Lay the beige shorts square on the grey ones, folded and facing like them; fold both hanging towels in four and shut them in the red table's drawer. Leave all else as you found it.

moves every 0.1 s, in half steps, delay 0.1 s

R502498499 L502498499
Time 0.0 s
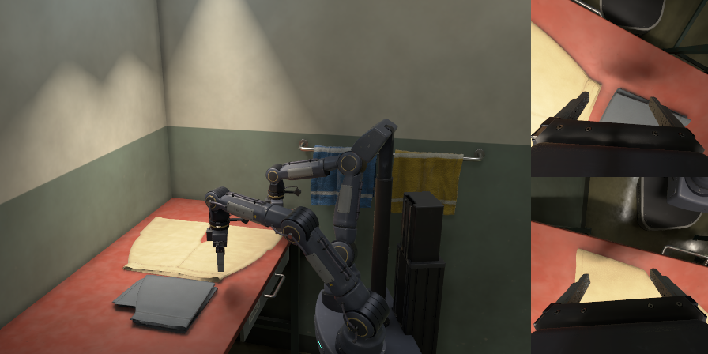C519 R507721742500600500505500400110e578645714 L459712647500600500505500400110e523659603

R502498496 L502498496
R500498493 L503498493 B500499499
R500498488 L503498486 B501497497
R499498487500498500500 L504500484500498500500 B502496496
R497498483500496500500 L506500478500496500500 B502495495
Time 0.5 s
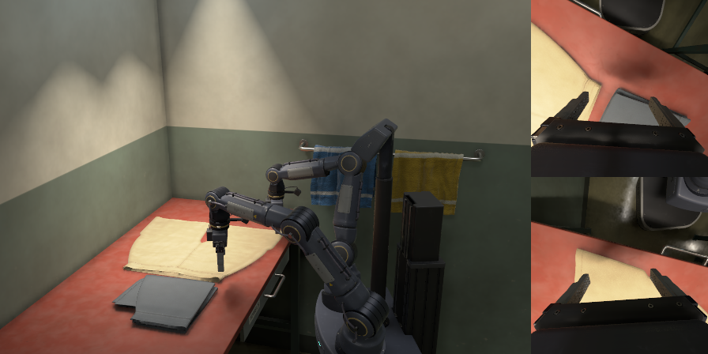C519 R507721742500600500505500400110e579645715 L459711647500600500505500400110e523658603

R497498479 L507498473 B502494493
R497498476500498500500 L508498470500496500500 B502492492
R497498472500496500500 L508498467 B503491491
R495500468500494500500 L508498463500496500500 B503490490
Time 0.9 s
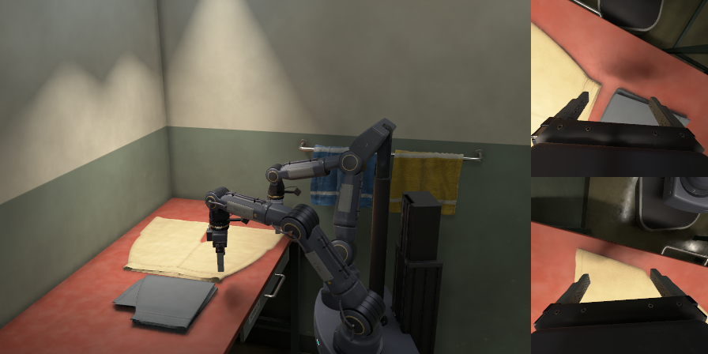C519 R507721742500600500505500400110e580646719 L459712647500600500506500400110e524655603

R494500466 L509498457500496500500 B504490489
R494498462501496502500 L511498452500494500500 B504489487
R493498460501494502500 L511498452500494500500 B504488487
R493498457500494500500 L513498448500494500500 B504486486
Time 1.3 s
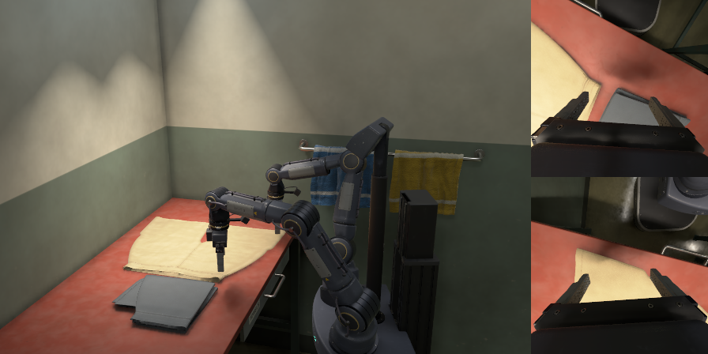C519 R507722741500600501505501400110e582646724 L458712647500600500506500400110e524652604

R493498457498494501500 L512498446500494500500 B505486486
R491498454498494501500 L513500443500494500500 B505485484
R491498450500494500500 L512498442500494500500 B505485484
R491500450500494500500 L514498438500494500500 B505484483
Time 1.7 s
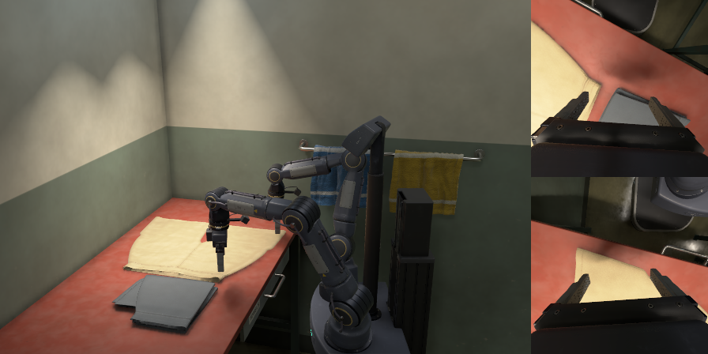C519 R507721742500600500505500400110e583646731 L459712647500600500506500400110e525650605

R491498450500492500500 L513498436500492500500 B505484483
R491498450500492500500 L514498438500492500500 B506484483
R492498447500492500500 L514498438500494500500 B506484483
R491500445500492500500 L515498435500494500500 B506483482
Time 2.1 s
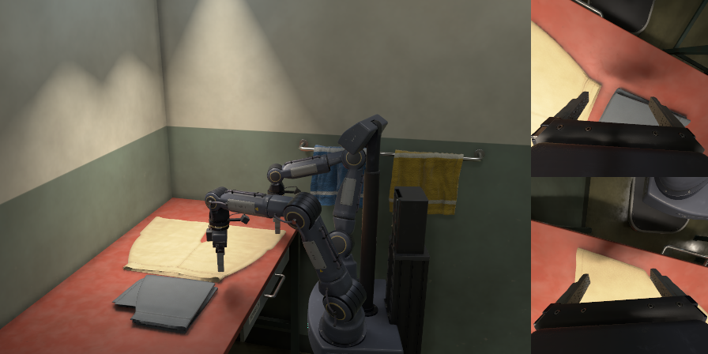C519 R507721741500600501506501400110e583646739 L459711647500600500506500400110e526647607

R491500450498494501500 L514500438498492501500 B505484483
R491498450498494501500 L514498438498492501500 B505484483
R492498451500494500500 L514498441500494500500 B505484483
R491500454500494500500 L514498441500494500500 B505484484
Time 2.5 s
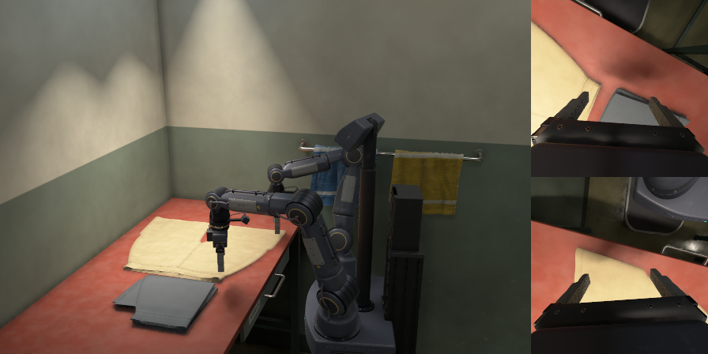C519 R507721741500600500506500400110e583646747 L459712647500600500506500400110e527646609

R491500454500492500500 L513500443500494500500 B505485484
R491498454500492500500 L513500443500494500500 B505486485
R492498456500494500500 L512498446500494500500 B505486485
R492498458498496501500 L511498449500494500500 B504486486
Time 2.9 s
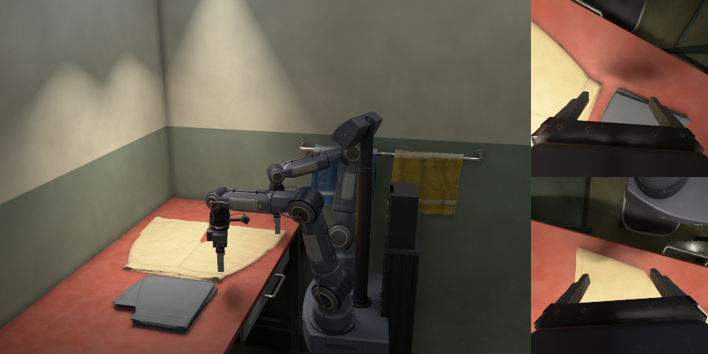C519 R507721742500600501506500400110e582646755 L459712647500600500506500400110e529645612

R494500462498496501500 L510498454499494498500 B504488487
R495500464500494500500 L511498456 B504489488
R494498466500494500500 L508500458500496500500 B504490489
R494498471500496500500 L508500463500496500500 B503490490
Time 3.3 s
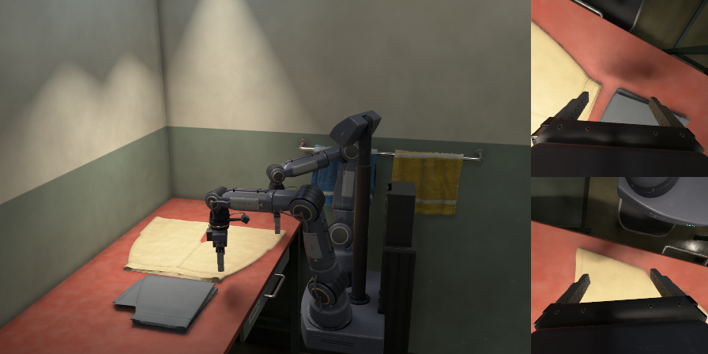C519 R507721742500600500506500400110e581646761 L459712647500600500506500400110e530645615

R498498473 L508498467500496500500 B503491491
R498500478500498500500 L508498474500496500500 B502493492
R498500480500496500500 L507498477 B502494493
R498498485 L505500481500498500500 B502495495
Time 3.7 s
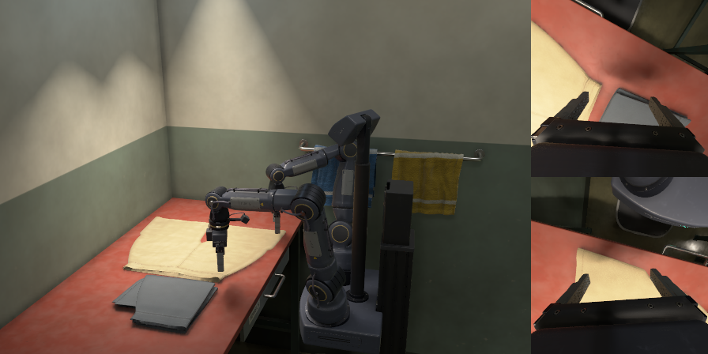C519 R507722742500600500505500400110e580646765 L459712647500600500506500400110e531645617

R498498489 L503498486 B501496497
L504498491 B501498498
R502498496
R501498497
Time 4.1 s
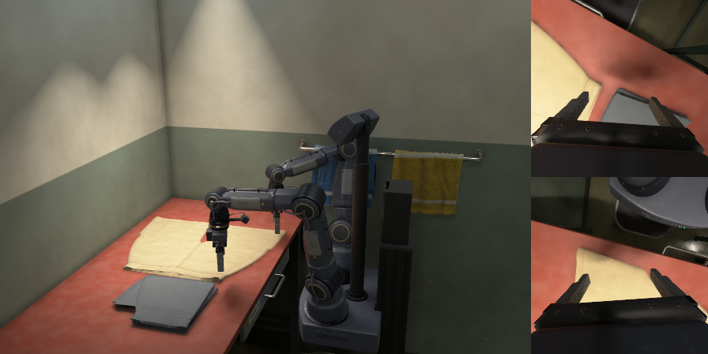C519 R507721742500600500506500400110e579646766 L459711647500600500506500400110e531645618

hold
hold
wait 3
R502500499e498492501 Le500492500
Re496486500 L502500499e498486501
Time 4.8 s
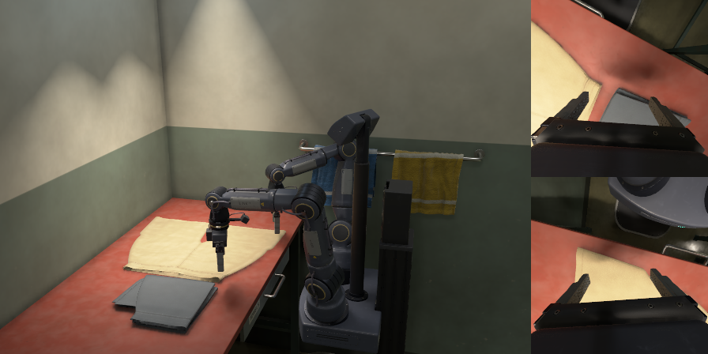C519 R507721742500600500506500400110e579645766 L459711647500600500506500400110e531645618

Re494482501 Le498482501
Re494482501 Le498482501
R503500501e494478501 Le498478501
Re492474502 Le497474502
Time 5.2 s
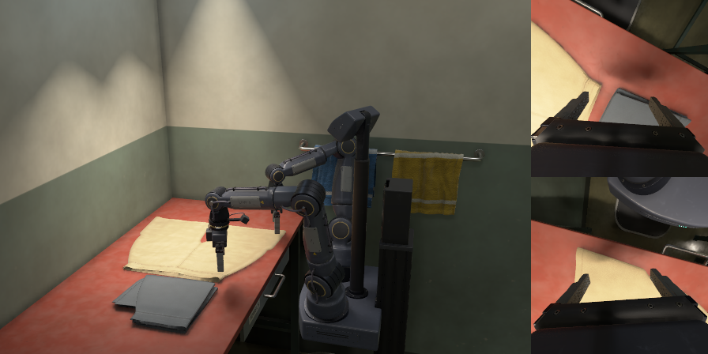C519 R506721742500600500505500400110e578641766 L459712647500600500506500400110e530641618

Re489470502 Le497472502
Re488470503 L503500501e494470501
R502500499e486466504 Le492466502
Re483464503 Le493464504
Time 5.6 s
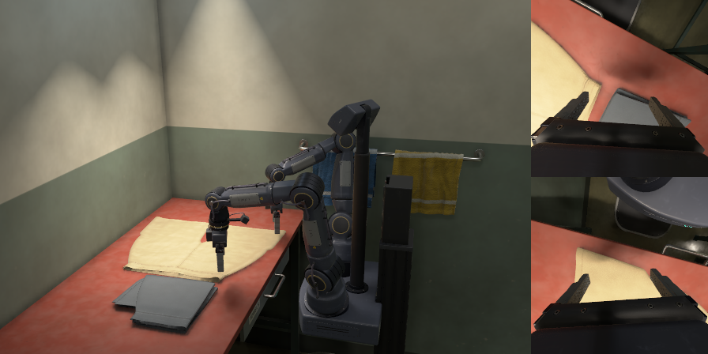C519 R507721742501600500506500400110e575635767 L459712647500600500506500400110e529634619

Re481464504 Le491462505
Re480462505 Le490460506
Re477460504 Le487460505
Re475462505 Le487460505
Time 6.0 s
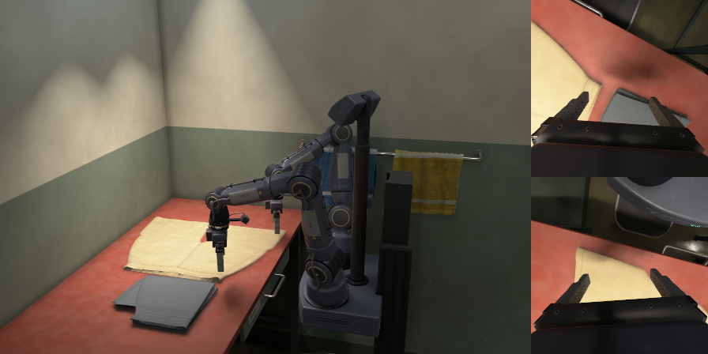C519 R507722742500600500506500400110e571627768 L459712647500600500506500400110e527626620

Re474460506 Le486458508
Re471460506 Le485458509
Re470462504 Le482460509
Re468464505 Le482462509
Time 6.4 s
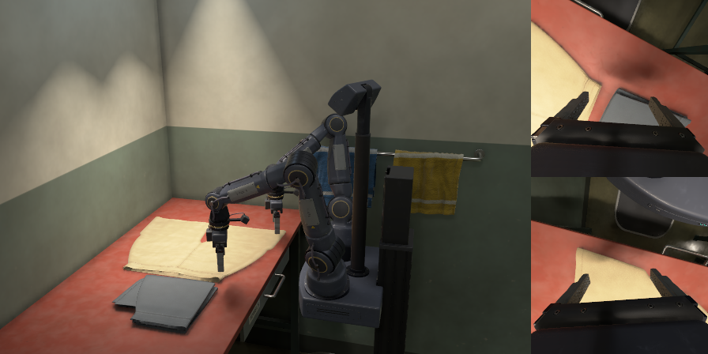C519 R507722742501600500506500400110e565618769 L459712647500600500506500400110e523617622

Re468466505 Le480462510
Re466466506 Le480462510
Re465468504 Le478464511
Re465468504 Le478464511
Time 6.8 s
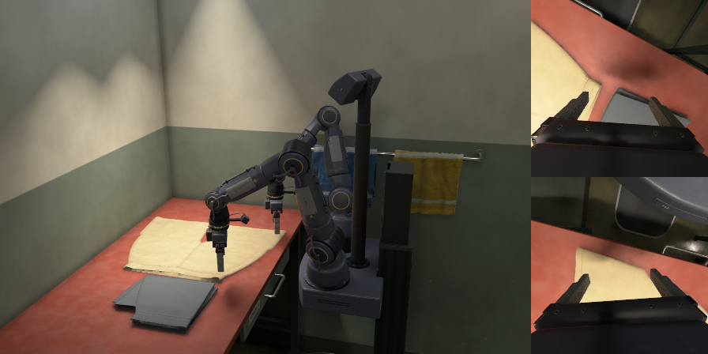C519 R507722742501600500506500400110e558611770 L459712647500600500506500400110e519609624

Re465470504 Le476466510
Re463470504 Le476466510
Re462470502 Le474466511
Re459472501 Le472466512
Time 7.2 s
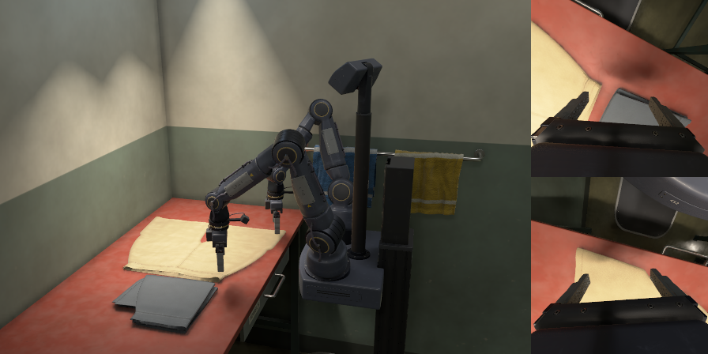C519 R507722742501600500506500400110e550605771 L459712647500600500506500400110e514602626

Re459472501 Le472468512
Re458472500 Le472468512
Re459474497 Le470470513
Re463478496 Le472474512
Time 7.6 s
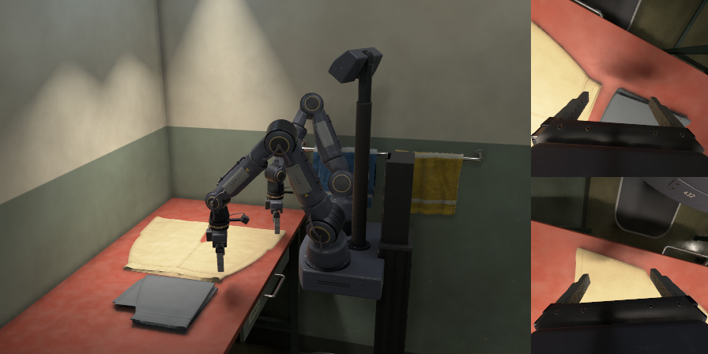C519 R507722742501600500506500400110e541599771 L459712647500600500506500400110e508595629

Re470482497 Le477478509
R503496501e475484497 Le481482507
Re479486496 L502496499e484486505
Re481490495 Le487488505
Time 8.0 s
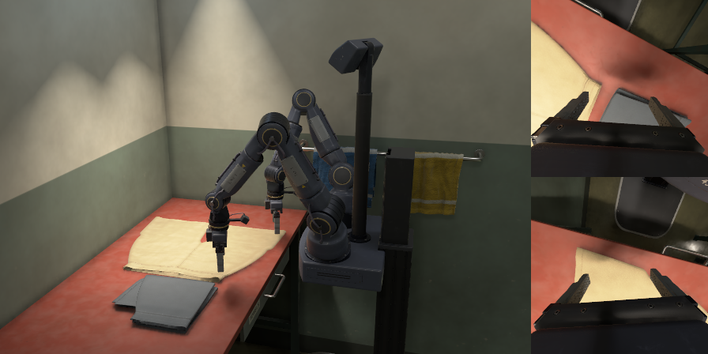C519 R507721742500600500506500400110e535595770 L459712647500600500506500400110e504591630

hold
Re487494498 Le490492503
hold
hold
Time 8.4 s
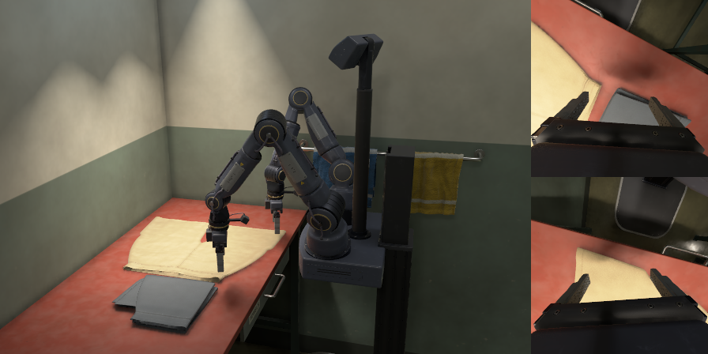C519 R507721742500600500505500400110e532594769 L459712647500600500506500400110e502590631

L503498501
hold
hold
R502498499
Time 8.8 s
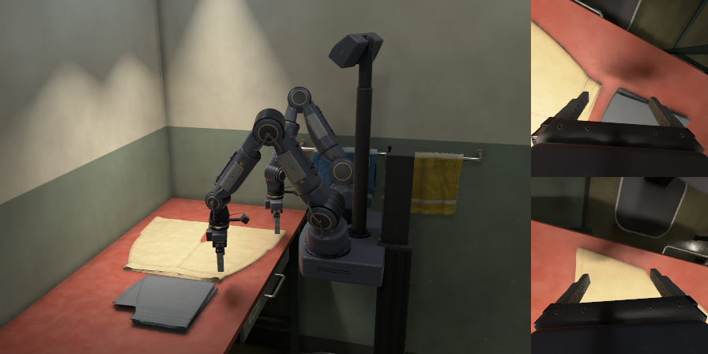C519 R507721742500600500506500400110e532594769 L459712647500600500506500400110e502590631

hold
R503498501500498500500 L502498499500502500500
R504500502500494500500 L501500502500510500500
R503502505500488500494 L501502506500518500494
R505502509500484500500 L501506509500526500500
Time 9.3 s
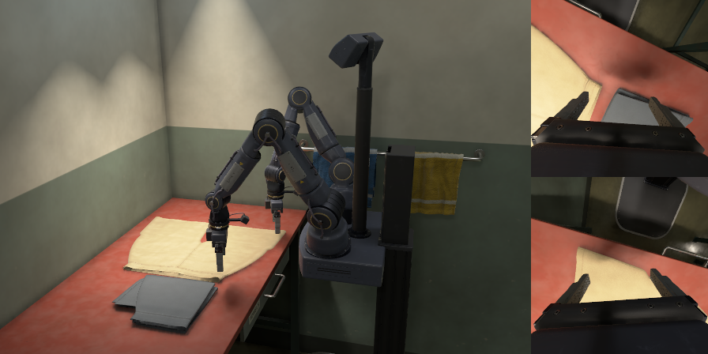C519 R507722742500600500510500401110e532594770 L459712648501600500499500400110e502590631

R507502512500480500490 L500506512500532500490
R507502512500478500500 L500506512500534500500
R506502510500476500487 L502506511500534500488
R506502510500478500500 L502508511501534502500
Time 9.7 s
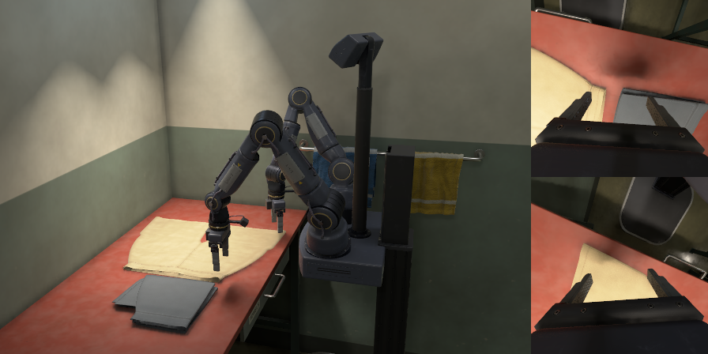C519 R508722745501600500526500403096e533595772 L458714650501600500475500403096e499591631

R507502512500478500496 L500508512501534502496
R505502513500478500500 L500506512500534500500
R505504513500478500496 L500506512500534500496
R506504510501478502500 L500506512500534500500
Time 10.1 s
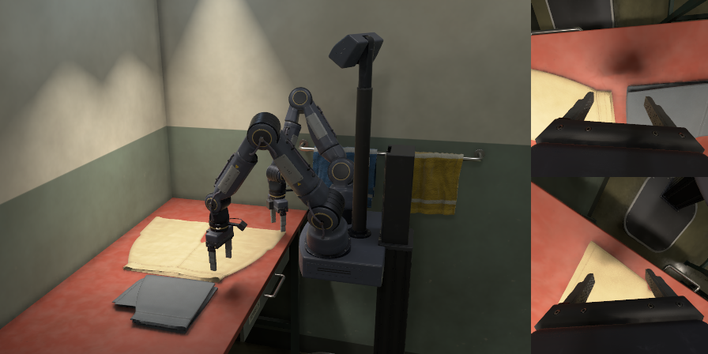C519 R509723747501600500541500409088e534596775 L458715653500600500451500413088e497593630

R506502510501478502496 L500508512500534500496
R506502510500478500500 L500508512500534500500
R507502512500478500496 L500506512500534500496
R507504512500478500500 L500506512501534502500
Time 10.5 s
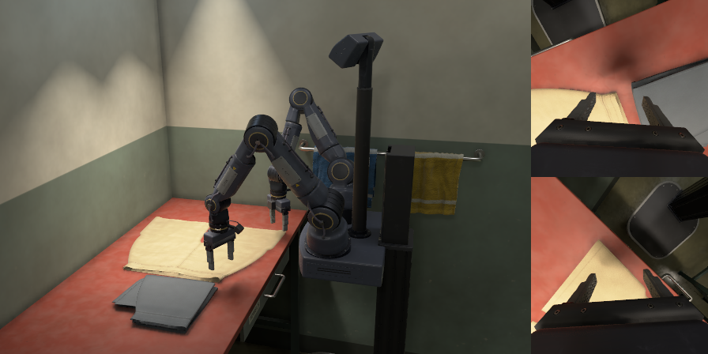C519 R510724750500600500556500417080e535596777 L457717655501600500431500428080e495595630

R507502512500478500496 L502506511501534502496
R506502510500478500500 L502508511500534500500
R506502510500478500496 L500508512500534500496
R506504510500478500500 L500508512500534500500
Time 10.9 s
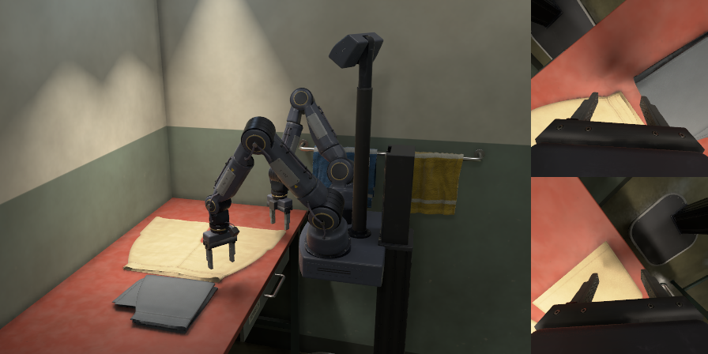C519 R511725752500600500568500427072e536597779 L457719658500600500415500447072e493596630

R507504512500478500496 L500506512500534500496
R507504512500478500500 L500506512500534500500
R506502510500478500496 L499506510501534502496
R506502510500478500500 L501508509500534500500
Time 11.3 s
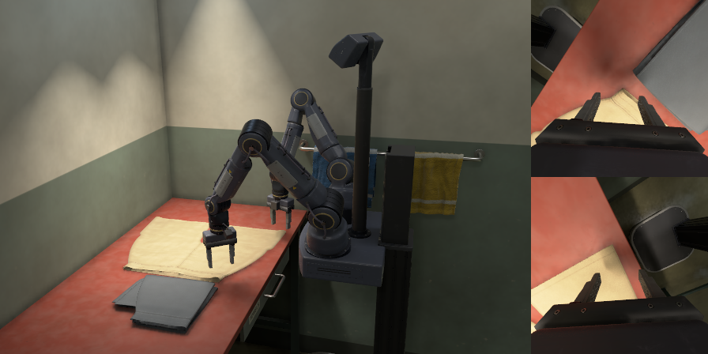C519 R512726755500600500580500439064e537598781 L457721660500600500405500470064e491598630

R506502510500478500496 L502508511500534500496
R506504510500478500500 L500508512500534500500
R505504513500478500496 L500506512501534502496
R507502512500478500500 L500506512500534500500
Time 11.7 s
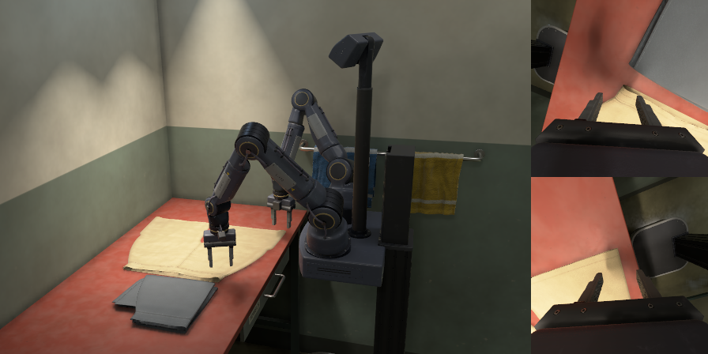C519 R513727757501600500588500453056e538599783 L456723663500600500400500495056e489600629

R506502510500478500496 L502506511500534500496
R506502510500478500500 L500508512500534500500
R506502510499480503500 L501506509500532500500
R505502509499484503500 L500504507500524500500
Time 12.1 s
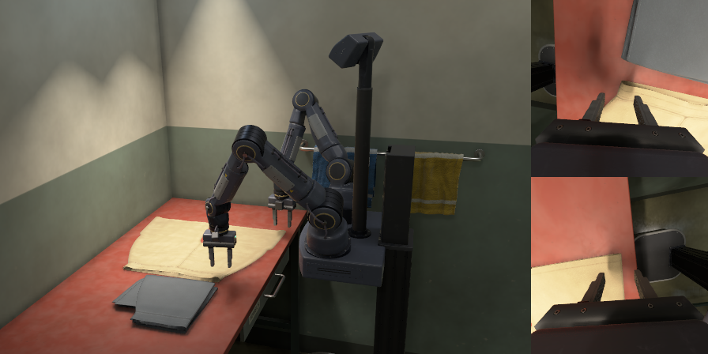C519 R514727760500600500595500468052e540599785 L456724665501600500402501520052e486603629

R503502505500490500500 L500502504501516502500
R501500502 L501502502501508502500
R502498499500498500497
hold
